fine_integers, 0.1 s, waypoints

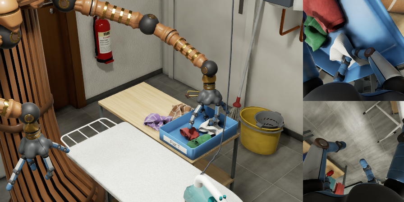R 348 -506 997, 0 0 -100, 95 -31 0, 66, tips 0 -43 179, 146 0 157, 0 43 179, -146 0 157. L 879 204 907, 9 -17 -98, -87 47 -17, 0, tips 0 6 177, 140 0 161, 1 -13 179, -140 0 161. Base. Camera 1269 -1575 2124, -32 80 -52, 93 36 -2
34816,-50569,99664,-25408,-18451,49,6583,0,-4255,17854,14585,-6,15749,11,4288,17883,-14582,1,15741,87877,20430,90665,15876,-26833,3104,0,0,625,17662,13972,-5,16066,56,-1321,17931,-14031,8,16088,0,0,0

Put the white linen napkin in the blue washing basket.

34812,-50572,99673,-25543,-18398,-46,6628,0,-4191,17830,14612,-6,15724,10,4266,17881,-14605,1,15772,87361,20660,90465,15830,-26689,2460,0,0,303,17485,14020,-5,16022,41,-163,17244,-14020,9,16083,7,6,5
